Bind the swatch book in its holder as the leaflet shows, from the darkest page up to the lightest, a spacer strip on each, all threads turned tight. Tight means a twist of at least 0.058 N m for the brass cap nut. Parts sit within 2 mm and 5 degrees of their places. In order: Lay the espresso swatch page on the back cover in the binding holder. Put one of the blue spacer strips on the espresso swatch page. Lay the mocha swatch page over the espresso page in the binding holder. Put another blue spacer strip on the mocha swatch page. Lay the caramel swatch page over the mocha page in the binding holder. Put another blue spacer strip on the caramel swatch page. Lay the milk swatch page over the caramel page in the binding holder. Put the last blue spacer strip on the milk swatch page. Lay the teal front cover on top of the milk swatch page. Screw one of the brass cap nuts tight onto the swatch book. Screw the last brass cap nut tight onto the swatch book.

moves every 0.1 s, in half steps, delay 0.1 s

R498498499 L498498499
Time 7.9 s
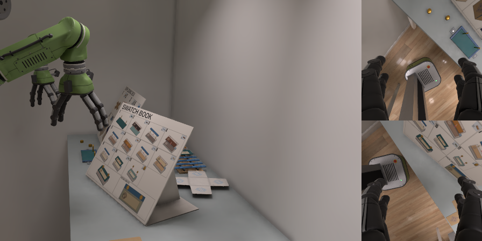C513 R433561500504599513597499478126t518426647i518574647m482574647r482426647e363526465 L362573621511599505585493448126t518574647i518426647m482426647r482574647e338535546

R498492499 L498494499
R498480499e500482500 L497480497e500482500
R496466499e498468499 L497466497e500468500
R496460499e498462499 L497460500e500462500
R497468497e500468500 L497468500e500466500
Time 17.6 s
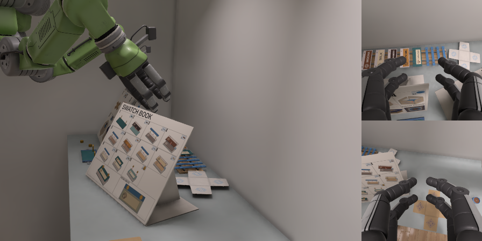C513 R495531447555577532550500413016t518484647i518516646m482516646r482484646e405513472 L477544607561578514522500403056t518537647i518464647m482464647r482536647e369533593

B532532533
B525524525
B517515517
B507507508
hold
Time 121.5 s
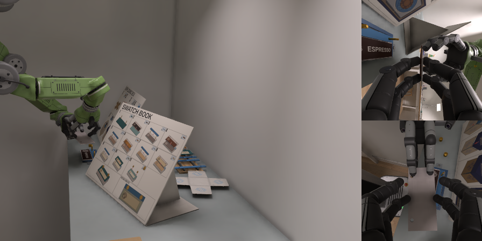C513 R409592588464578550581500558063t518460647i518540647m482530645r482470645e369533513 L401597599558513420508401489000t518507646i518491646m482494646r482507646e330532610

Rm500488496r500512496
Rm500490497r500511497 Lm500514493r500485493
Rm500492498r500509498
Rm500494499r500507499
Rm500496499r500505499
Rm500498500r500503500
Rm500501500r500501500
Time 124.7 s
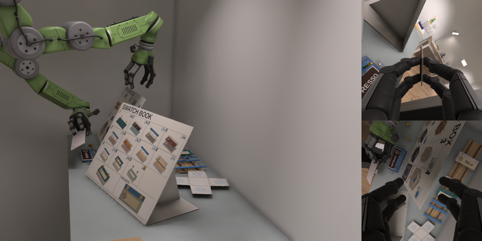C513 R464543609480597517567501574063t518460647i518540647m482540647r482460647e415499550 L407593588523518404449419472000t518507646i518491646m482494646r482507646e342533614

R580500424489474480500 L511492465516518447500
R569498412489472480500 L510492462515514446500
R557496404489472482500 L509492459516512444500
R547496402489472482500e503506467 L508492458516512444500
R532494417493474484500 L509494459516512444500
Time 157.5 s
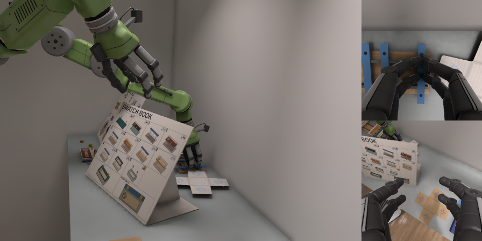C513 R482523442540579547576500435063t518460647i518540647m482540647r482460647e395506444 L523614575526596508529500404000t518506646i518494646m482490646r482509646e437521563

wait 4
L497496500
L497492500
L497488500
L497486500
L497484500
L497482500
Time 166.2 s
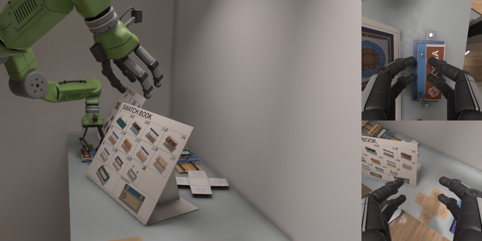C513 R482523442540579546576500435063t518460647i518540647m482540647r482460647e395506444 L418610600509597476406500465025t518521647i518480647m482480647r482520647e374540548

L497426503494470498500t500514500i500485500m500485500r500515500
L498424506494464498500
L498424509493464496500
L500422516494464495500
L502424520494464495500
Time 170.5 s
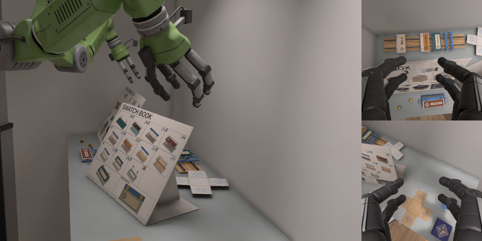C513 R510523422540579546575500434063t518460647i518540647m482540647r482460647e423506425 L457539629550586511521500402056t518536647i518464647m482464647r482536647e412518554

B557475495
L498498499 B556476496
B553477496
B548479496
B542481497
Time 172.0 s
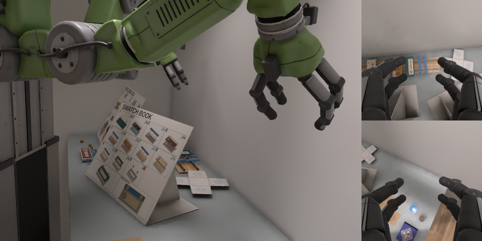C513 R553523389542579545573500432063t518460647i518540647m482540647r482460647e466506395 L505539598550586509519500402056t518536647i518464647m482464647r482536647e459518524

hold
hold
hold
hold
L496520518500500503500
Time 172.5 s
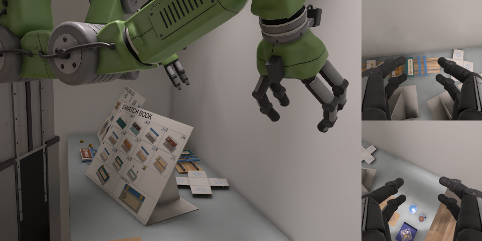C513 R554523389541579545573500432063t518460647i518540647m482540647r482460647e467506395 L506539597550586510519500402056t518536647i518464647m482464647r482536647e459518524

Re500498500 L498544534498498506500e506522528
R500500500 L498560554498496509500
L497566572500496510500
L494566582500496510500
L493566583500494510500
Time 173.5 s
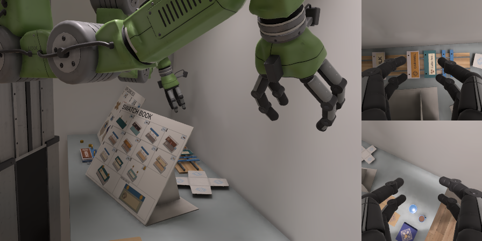C513 R554523389541579545573500432063t518460647i518540647m482540647r482460647e467506395 L504571629536593508524499403056t518536647i518464647m482464647r482536647e465523550

L498600529501494511500
L496602518501494511500
L497600510500496510500
L498588503499498507500
L499568502501498506500
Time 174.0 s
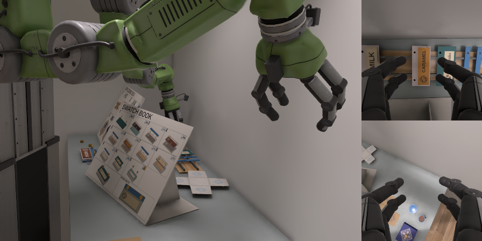C513 R554523389541579545573500432063t518460647i518540647m482540647r482460647e467506395 L504598637526596507528499404056t518536647i518464647m482464647r482536647e468526559

L498538499
hold
hold
hold
hold
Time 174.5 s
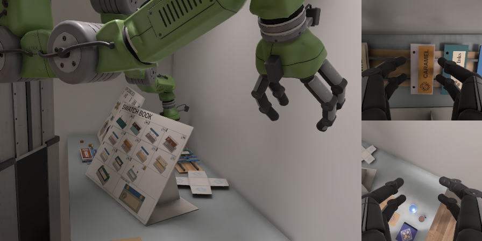C513 R554523389541579545573500432063t518460647i518540647m482540647r482460647e467506395 L504608637523597507529500404056t518536647i518464647m482464647r482536647e470527561

hold
hold
L500498497
hold
L498496499
hold
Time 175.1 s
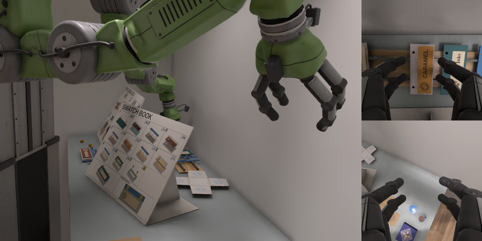C513 R554523389541579545573500432063t518460647i518540647m482540647r482460647e467506395 L504608637523597507529500404056t518536647i518464647m482464647r482536647e470527560

L498498499
L497508498
L497526498
L497532498
L498528499
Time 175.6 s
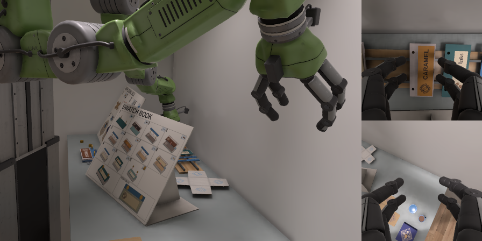C513 R554523389541579545573500432063t518460647i518540647m482540647r482460647e467506395 L504611637523597507529500404056t518536647i518464647m482464647r482536647e470527561

L498516499
L497506498
hold
hold
Lt500497500i500503500m500503500r500497500
Lt500495500i500505500m500509500r500491500
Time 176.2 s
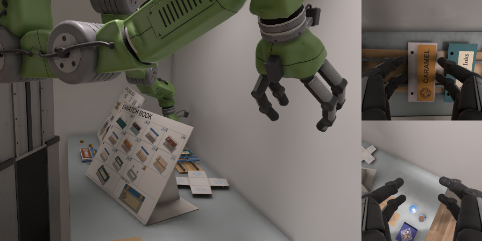C513 R554523389541579545573500432063t518460647i518540647m482540647r482460647e467506395 L504614637524597507529500404056t518536647i518464647m482464647r482536647e470527563

Lt500495500i500505500m500506500r500495500
Lt500495500i500505500m500505500r500495500
Lt500495500i500506500m500505500r500499500
Lt500499500i500502500m500502500r500498500
Lt500497499i500505499m500506499r500493499
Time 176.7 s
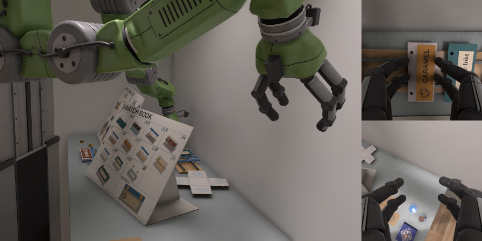C513 R554523389541579545573500432063t518460647i518540647m482540647r482460647e467506395 L504614637523597507529500404043t518529647i518470647m482470647r482531647e470527563

Lt500496499i500507498m500508498r500490498
Lt500496499
Lt500495499i500506499m500511498r500489498
hold
Lt500497499i500503499m500512497r500489497
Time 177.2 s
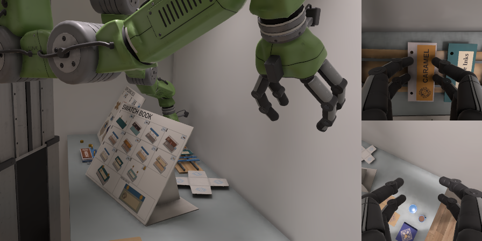C513 R554523389541579545573500432063t518460647i518540647m482540647r482460647e467506395 L504614637523597507529500404030t518524646i518478645m482471647r482529647e470527563

Lt500503502i500495502m500504500r500496500
Lt500504502i500494502
Lm500505499r500495500
Lt500501500m500506499r500494499
L498498499i500499500m500507499r500493499
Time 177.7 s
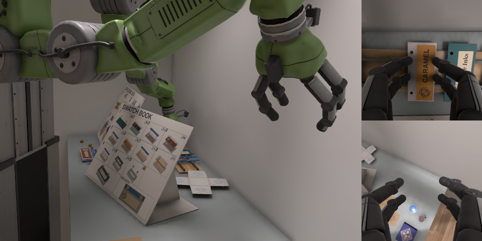C513 R554523389541579545573500432063t518460647i518540647m482540647r482460647e467506395 L504614637523597507529500404035t518526647i518475647m482471647r482529647e470527563

L497494500
L497492500m500508498r500492499
L497490500m500509498
L498488499r500491499
L498486499m500510497r500491498
L498486499r500490498
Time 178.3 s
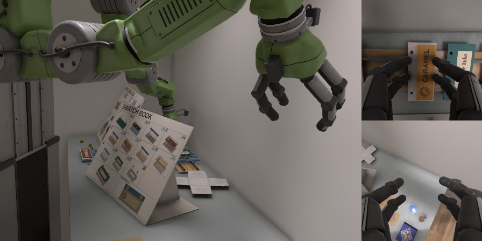C513 R554523389541579545573500432063t518460647i518540647m482540647r482460647e467506395 L504613637524597507529500404035t518526647i518474647m482471647r482529648e470527562

L498484499m500511497r500490497
L498476499r500489497
L498464499501502498500m500512497
L498432496502502494500r500488497e490506480
L497404490502502491500m500513496r500487496
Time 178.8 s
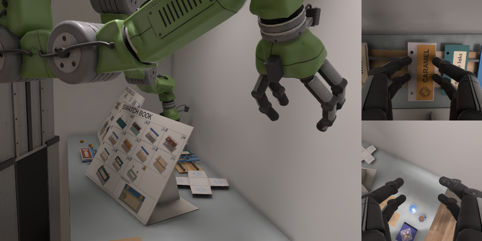C513 R554523389541579545573500432063t518460647i518540647m482540647r482460647e467506395 L504607637524597507529500404035t518526647i518474647m482471647r482529648e469527560

L497388488503504490500m500514496
L498388483502504491500r500486496
L500390474500504490500m500515496r500485496
L502392468500504490500r500485495
L502396461500506490500m500516496r500484495
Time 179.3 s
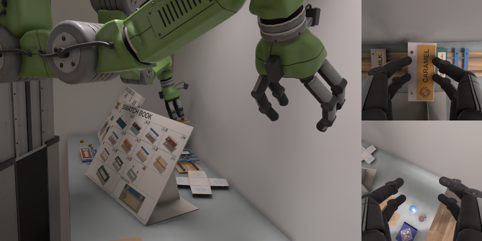C513 R554523389541579545573500432063t518460647i518540647m482540647r482460647e467506395 L504579633532594509526501403035t518526647i518474647m482471647r482529647e466525553

L503396454500506490500
L502400446500504490500m500517495r500483495
L503402441500504490500m500518495r500482495
L503402441500504490500e493476469
L502404446499504492500m500519494r500481494
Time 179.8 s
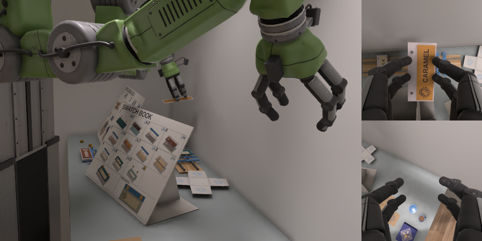C513 R554523389541579545573500432063t518460647i518540647m482540647r482460647e467506395 L506550619541590510522501402035t518526647i518474647m482471647r482529647e463518541

L502416458499504492500
L502432471499504494500m500520494r500480494
L500460484e497486498
Lm500521494r500479494e499498502
Lm500522493r500478493
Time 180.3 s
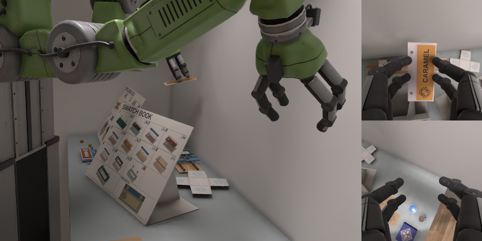C513 R554523389541579545573500432063t518460647i518540647m482540647r482460647e467506395 L507533611545588510520501402035t518526647i518474647m482471647r482529647e463513538

L498498499498500499500
Lm500523493r500477493
hold
Lm500524492r500476492
B493501502
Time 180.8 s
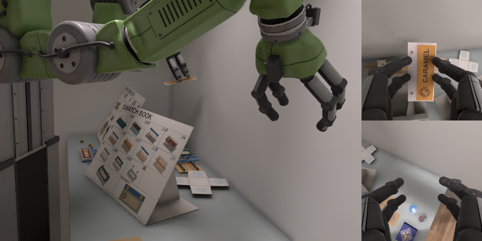C513 R554523389541579545573500432063t518460647i518540647m482540647r482460647e467506395 L507533611546588509520500402035t518526647i518474647m482471647r482529647e463513538

Lm500525492r500475492 B482502505
B468504509
L483498505m500526491r500474491 B457506512
Lm500527491 B447507515
Lr500473491 B441507516
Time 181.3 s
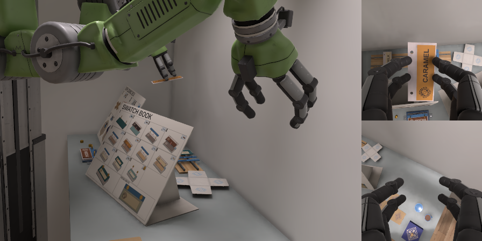C513 R540524399540579546576500435063t518460647i518540647m482540647r482460647e451506402 L484533619545588511523500403035t518526647i518474647m482471647r482529647e442513545

Lm500528490 B438507517
Lr500472491 B438507517
Lm500529490r500471490 B441507517
Lm500529489 B448506515
Lm500530489r500470490 B457505512
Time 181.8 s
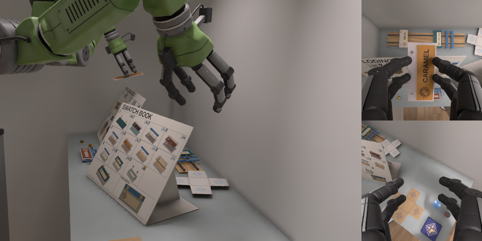C513 R514523414537579548579500439063t518460647i518540647m482540647r482460647e429506410 L446533631545588513529500404035t518526647i518474647m482471647r482529647e413513553

Lr500470489 B467504509
Lr500469489 B480503506
Lm500531488
Lm500532488r500468488
hold
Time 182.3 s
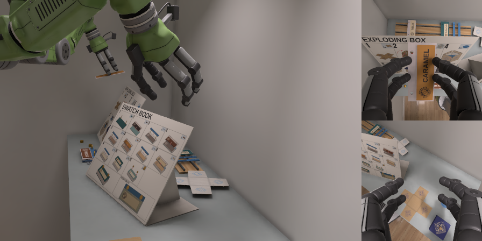C513 R502523420536579549581500441063t518460647i518540647m482540647r482460647e416506415 L429533635545588514531499405035t518526647i518474647m482471647r482529647e395513557

Lm500533487
Lr500467487
Lm500534487
Lm500534486r500466487
Lm500535486r500466486
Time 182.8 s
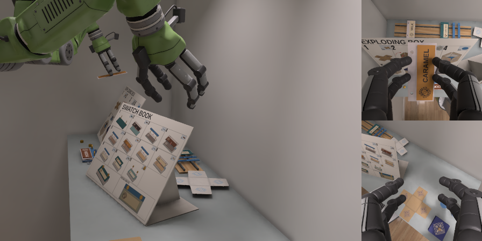C513 R504523420536579549581500441063t518460647i518540647m482540647r482460647e416506415 L431533634545588514531500405035t518526647i518474647m482471647r482529647e396513557

Lr500465486
Lm500536485
Lr500464485
hold
Lm500537484r500463485
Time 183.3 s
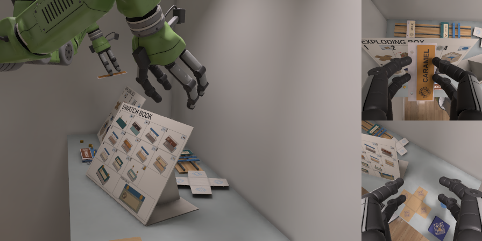C513 R504524420536579549581500441063t518460647i518540647m482540647r482460647e416506415 L432533634545588514531500405035t518526647i518474647m482471647r482529647e395513557

L493500499r500463484
L489514489499500501500m500538484r500462484
L483532475499502504500
Re500500500 L476552456499512507500m500539483r500461483e494532466
L470564439499524510500e493534456
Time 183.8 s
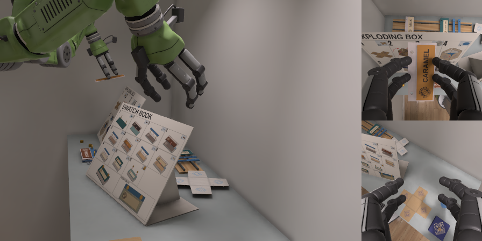C513 R504523420536579549581500441063t518460647i518540647m482540647r482460647e416506415 L429538631543589513530500404035t518526647i518474647m482471647r482529647e395515555

L467570428497530511500e494530449
Re501500499 L466570424496532513500e494528446
L463568424497532514500
L463568424499532516500
L463566424499534513500
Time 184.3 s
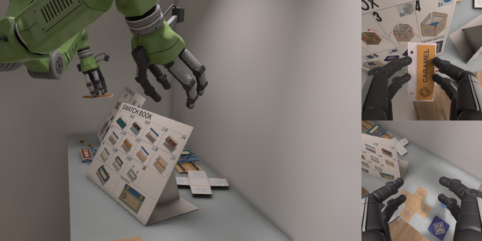C513 R504523419536579549581500441063t518460647i518540647m482540647r482460647e416506415 L420557612534594501502500400035t518526647i518474647m482471647r482529647e393524541

L466562427500536511500e496514439
L467556436501538510500
L470552445500538508500
L473546462500536506500
L480540477500536503500e500510489
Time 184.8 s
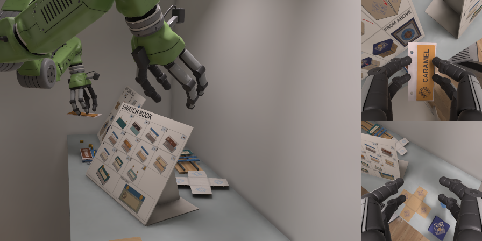C513 R504523419536579549581500441063t518460647i518540647m482540647r482460647e416506415 L411573594524597492469500405035t518526647i518474647m482471647r482529647e392529525

L486536492500538500500e501506504
L490534501499538499500e501506516
L494534509499538499500e500504523
L497534511500538500500
L500534511500536500500
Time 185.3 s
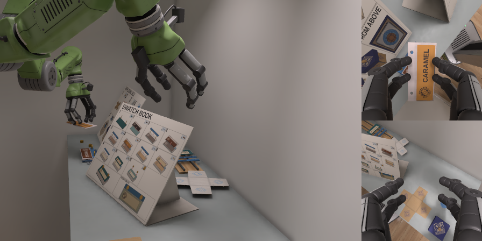C513 R504523419536579549581500441063t518460647i518540647m482540647r482460647e416506415 L409583593520597484438500422035t518526647i518474647m482471647r482529647e392531526

L499536510500536500500
L499540510500538500500
L500546508501538501500
L501548507503536500500
L500550506503536500500
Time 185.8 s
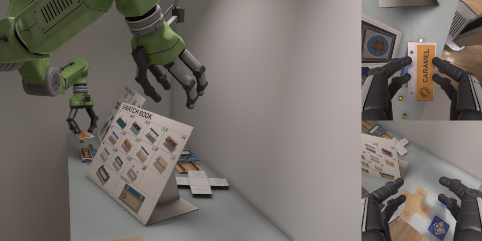C513 R504523419536579549581500441063t518460647i518540647m482540647r482460647e416506415 L409594595513597478415499448035t518526647i518474647m482471647r482529647e393537533

L499548501503530500500
L497542500503520500500
L497528500
L499510499500502500500
L499500499
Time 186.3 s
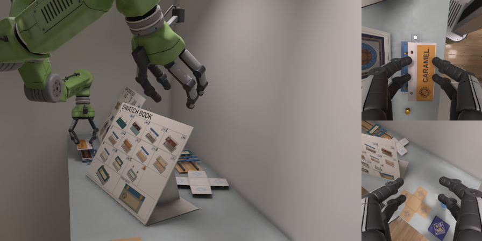C513 R504523420536579549581500441063t518460647i518540647m482540647r482460647e416506415 L409605596508597477406500466035t518526647i518474647m482471647r482529647e393542534

hold
L500500500
L510504507499500501500
L524508515497500503500
L523512514
L509516506499500501500
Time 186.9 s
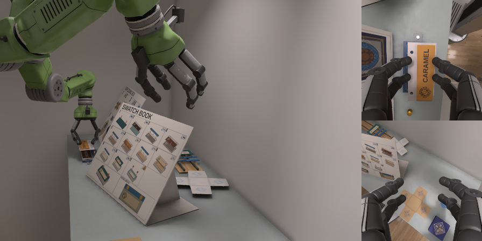C513 R504523419536579549581500441063t518460647i518540647m482540647r482460647e416506415 L413606598507597475406498466035t518526647i518474647m482471647r482529647e394542538

L500516500
L499512499
L497506500
hold
L499500499
